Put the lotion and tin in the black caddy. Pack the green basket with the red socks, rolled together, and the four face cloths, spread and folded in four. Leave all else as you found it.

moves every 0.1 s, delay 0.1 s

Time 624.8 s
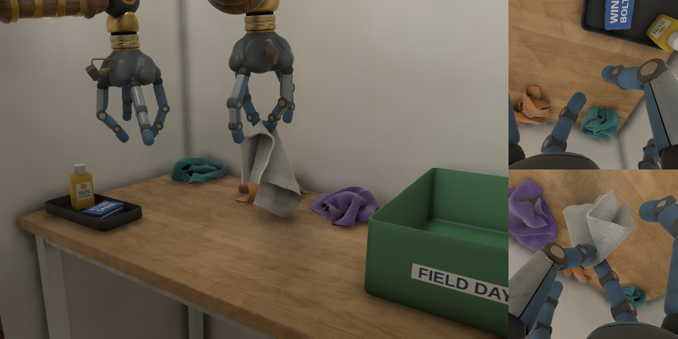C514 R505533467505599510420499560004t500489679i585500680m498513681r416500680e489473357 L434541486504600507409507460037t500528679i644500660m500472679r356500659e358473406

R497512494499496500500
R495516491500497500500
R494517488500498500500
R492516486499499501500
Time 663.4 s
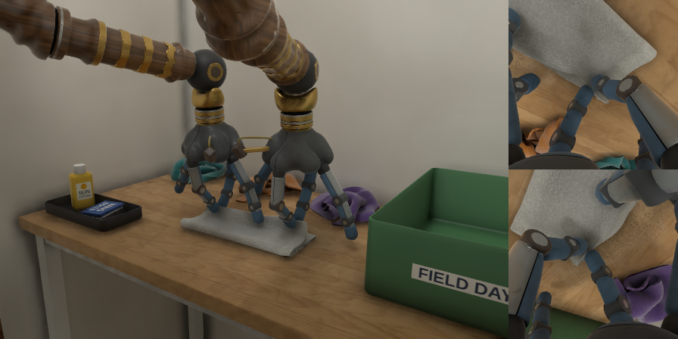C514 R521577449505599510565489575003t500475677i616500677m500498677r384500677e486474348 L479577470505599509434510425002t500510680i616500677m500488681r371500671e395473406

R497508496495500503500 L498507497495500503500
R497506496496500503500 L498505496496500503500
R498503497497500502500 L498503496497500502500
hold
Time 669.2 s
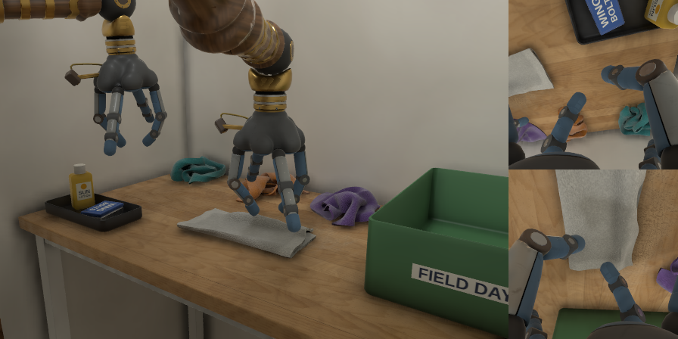C514 R506569442500600500597500524037t500472679i646500658m500528679r354500657e481475343 L433543480504600507400504503036t500528679i646500658m500472679r355500658e352471406

L500500499
hold
R501499498
L500499499
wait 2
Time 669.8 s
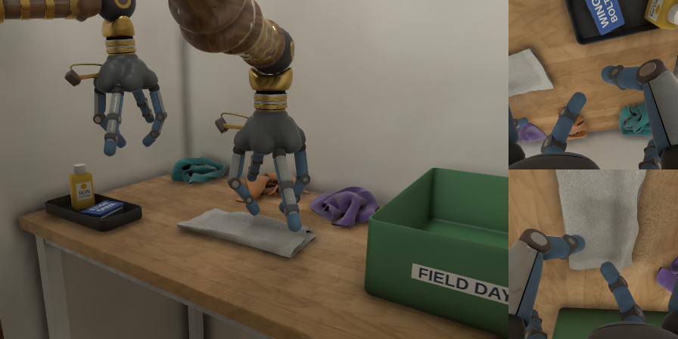C514 R506568442500600500597500524037t500472679i646500658m500528679r354500657e481475343 L433543480504600507400504502036t500528679i646500658m500472679r355500658e352471406

R499500500500502500500t500495500m500505500
R498500502500504500500t500489500m500511500
R497500503500505500500t500485499m500515500
R496500503500507500500t500483499m500517500
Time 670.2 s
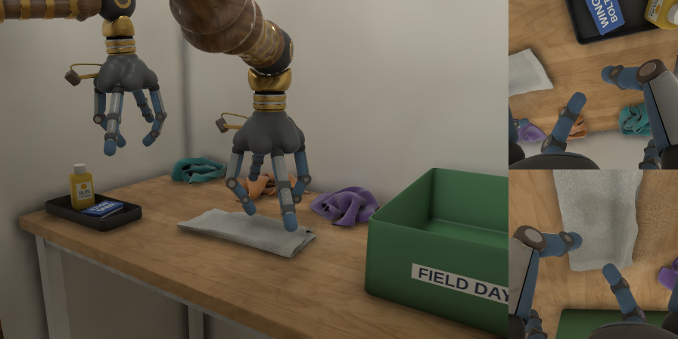C514 R506569443500600500598500520052t500464679i646500658m500535679r354500657e481475344 L433543480504600507400504502036t500528679i646500658m500472679r355500658e352471406

R495500504501508500500t500484500m500517500
R495500505501509500500m500512500
R495500504500510500500
R495500504500509500500
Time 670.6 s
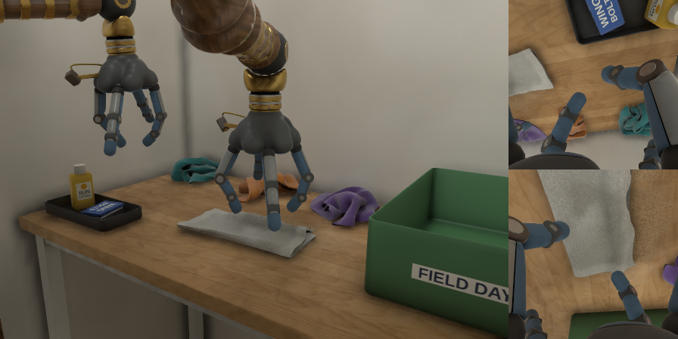C514 R504569445500600501600500506088t500446679i646500658m500553679r354500657e482475345 L433543480504600507400504502036t500528679i646500658m500472679r355500658e352471406

R495500505500509500500
R495500505500510500500
R495500505500510500500
R495500504501509501500
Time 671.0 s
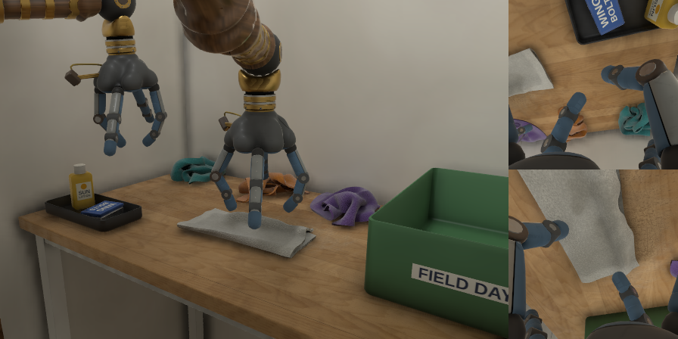C514 R502569448500600500600500491090t500445679i646500658m500555679r354500657e483474347 L433543480504600507400504502036t500528679i646500658m500472679r355500658e352471406

R495500504501509501500
R495501505500509500500
R495501505500509500500
R496501505500509500500
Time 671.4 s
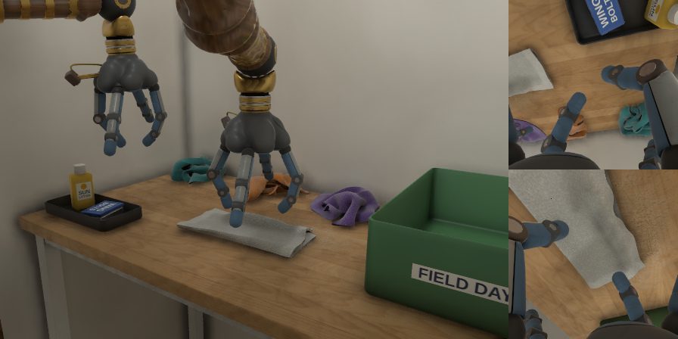C514 R499570450500600500597500477090t500445679i646500658m500555679r354500657e484474349 L433543480504600507400504502036t500528679i646500658m500472679r355500658e352471406

R496503504500510500500
R496505503501510500500
R497505503501509500500
R497505503500509500500
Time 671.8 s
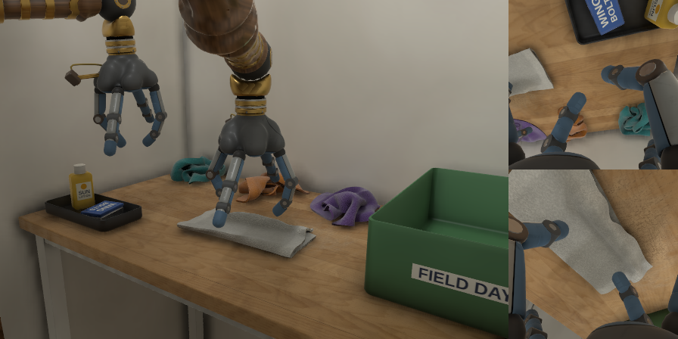C514 R497572452500600501592500462090t500445679i646500658m500555679r354500657e485474352 L433543480504600507400504502036t500528679i646500658m500472679r355500658e352471406

R497505503500508500500
R497504503501507500500
R497503502501506501500
R498502501500504501500
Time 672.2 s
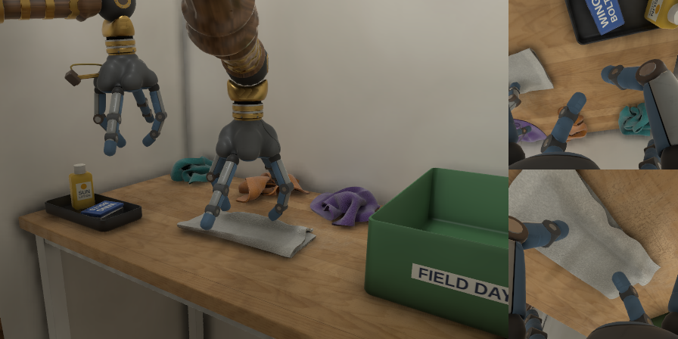C514 R496574454500600501587500451090t500445679i646500658m500555679r354500657e487473354 L433543480504600507400504502036t500528679i646500658m500472679r355500658e352471406

R499501499500502500500
hold
R500499499
hold
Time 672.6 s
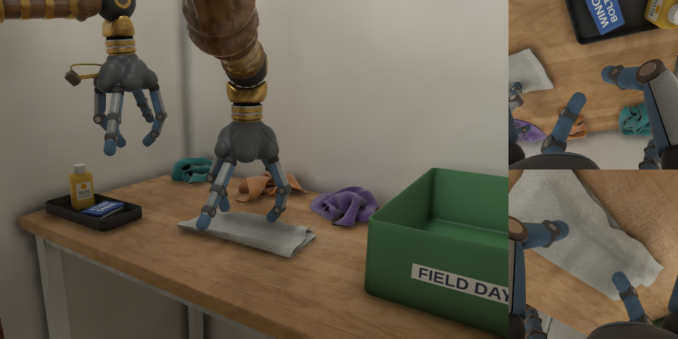C514 R496575454500600501585500448090t500445679i646500658m500555679r354500657e487473355 L433543480505600507400504502036t500528679i646500658m500472679r355500658e352471406

hold
R500501499
R500503499
R500505499
R500506499
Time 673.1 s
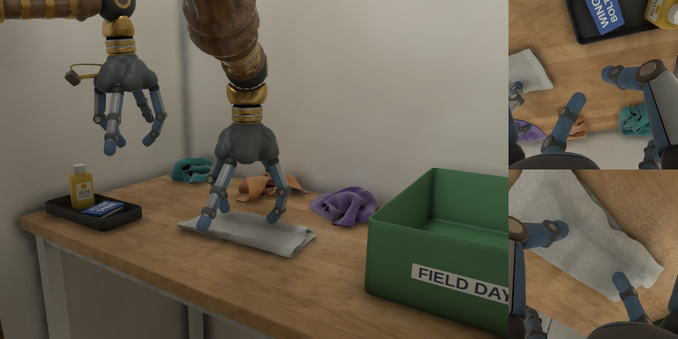C514 R496576454500600500586500448090t500445679i646500658m500555679r354500657e487473355 L433543480504600507400504502036t500528679i646500658m500472679r355500658e352471406

R500508499
R500509499
R500508499
R500507498
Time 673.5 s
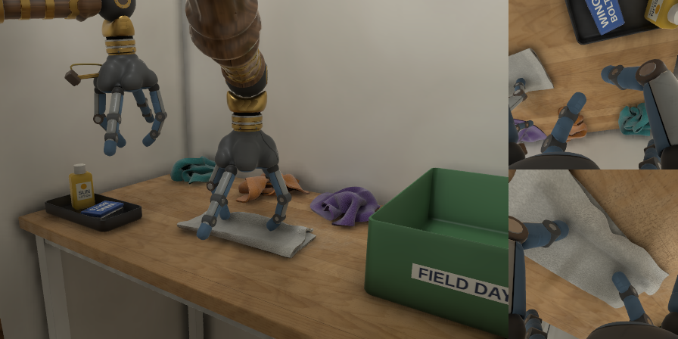C514 R496580455500600500586500448090t500445679i646500658m500555679r354500657e488473357 L433543480505600507400504502036t500528679i646500658m500472679r355500658e352471406

R500505499
R500503499
R500502498
hold
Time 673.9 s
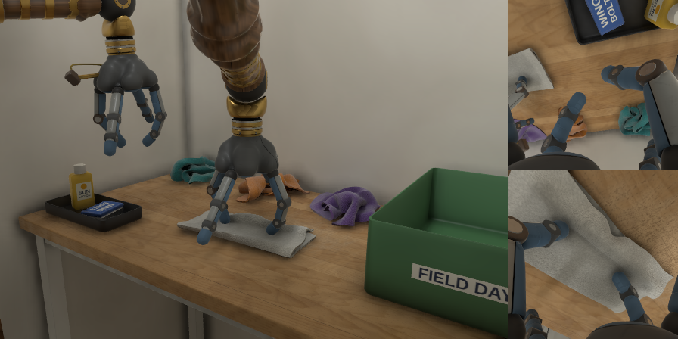C514 R496582455500600501586500448090t500445679i646500658m500555679r354500657e488473357 L433543480505600507400504502036t500528679i646500658m500472679r355500658e352471406

hold
Rt500503500m500498500
Rt500505500m500496500
Rt500505500
Rt500505500m500496500
Rt500505500m500496500
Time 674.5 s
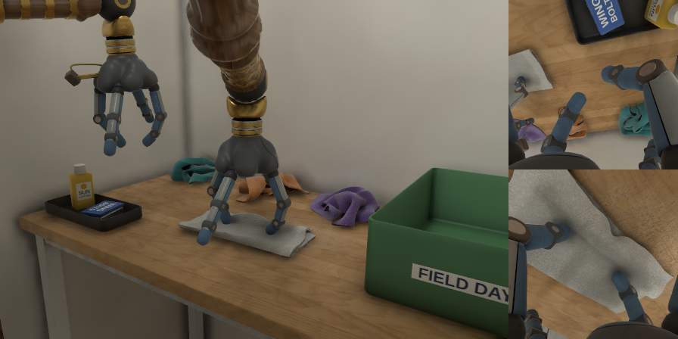C514 R496582455500600501586500448083t500449679i646500658m500552679r354500657e488473357 L433543480505600507400504502036t500528679i646500658m500472679r355500658e352471406

Rt500506500m500496500
Rt500506500m500496501
Rt500506500m500496501
Rt500506500m500495500
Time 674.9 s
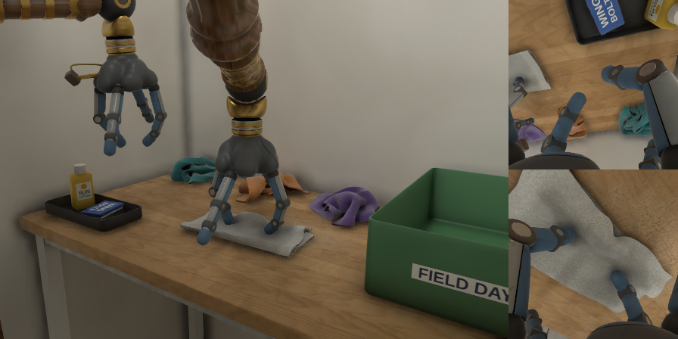C514 R496582455500600501586500448074t500456679i646500658m500550679r354500657e488473357 L433543480505600507400504502036t500528679i646500658m500472679r355500658e352471406

Rt500506500m500494500
Rt500506500m500494500
Rt500506500m500494500
Rt500506500m500494500
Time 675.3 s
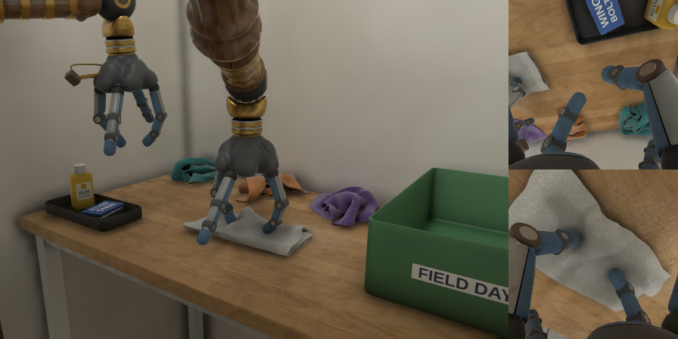C514 R496582455500600501586500448063t500463679i646500658m500545679r354500657e488473357 L433543480505600507400504502036t500528679i646500658m500472679r355500658e352471406

Rt500506500m500494500
Rt500506500m500494500
Rt500506499m500494499
Rt500506499m500494499
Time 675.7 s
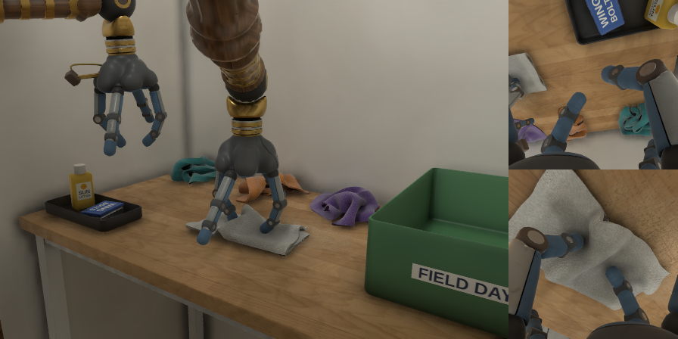C514 R496581455500600501586500448050t500470679i646500658m500539679r354500657e488473357 L433543480505600507400504502036t500528679i646500658m500472679r355500658e352471406

Rt500506500m500494500
Rt500505500
Rt500505500m500495500
Rt500505500m500495500
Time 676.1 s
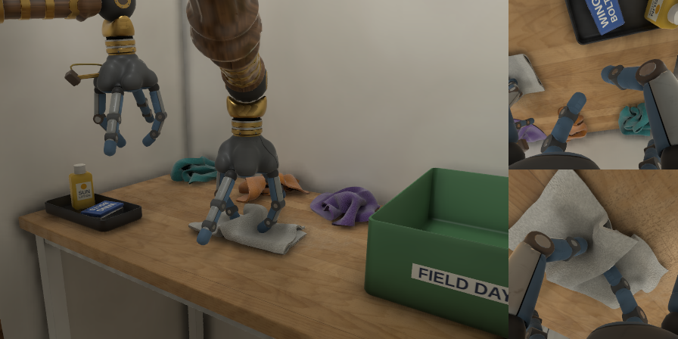C514 R496582455500600501586500448037t500476679i646500658m500533679r354500657e488473357 L433543480505600507400504502036t500528679i646500658m500472679r355500658e352471406

Rt500505500m500495500
Rt500505500m500495500
Rt500506500m500494500
Rt500506500m500494500
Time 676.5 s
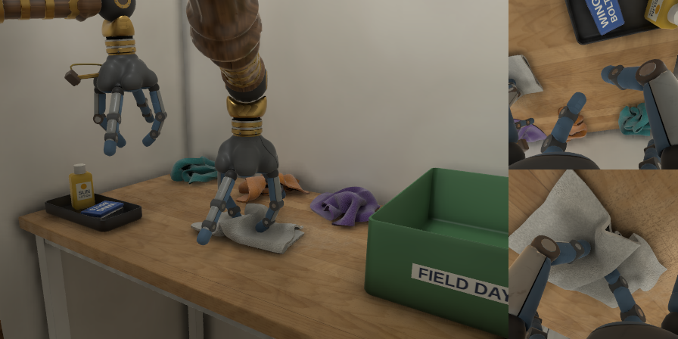C514 R496582455500600501586500448028t500482679i646500658m500529679r354500657e488473357 L433543480505600507400504502036t500528679i646500658m500472679r355500658e352471406

Rt500506499m500494499
Rt500507499m500493499
Rt500504498m500495498
Rt500506497i497500502m501490496r503500502
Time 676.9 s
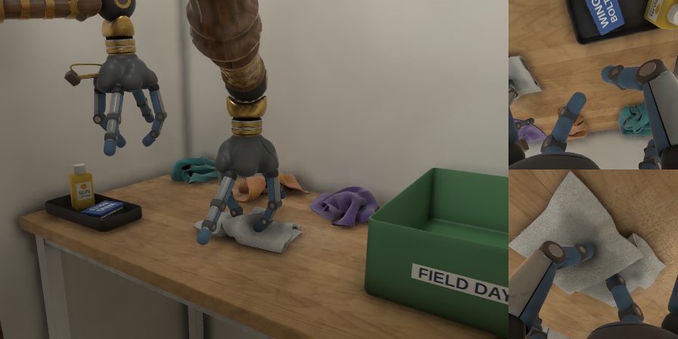C514 R496581455500600501586500448017t500488680i646500658m499524680r354500657e488473357 L433543480505600507400504502036t500528679i646500658m500472679r355500658e352471406

Rt500508495i492500506m501487494r508500507
Ri492500506
Ri492500506r508500506
Ri492500506r508500506
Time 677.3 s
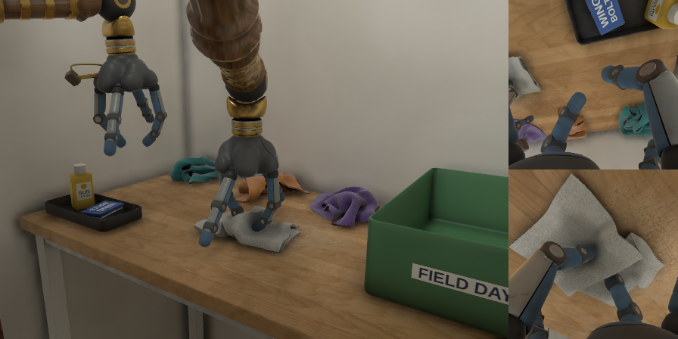C514 R496582455500600501586500448012t500490678i638500663m499521678r361500663e488473357 L433543480505600507400504502036t500528679i646500658m500472679r355500658e352471406

Ri492500505r508500506
Ri492500505r508500505
Ri492500505
Ri492500505
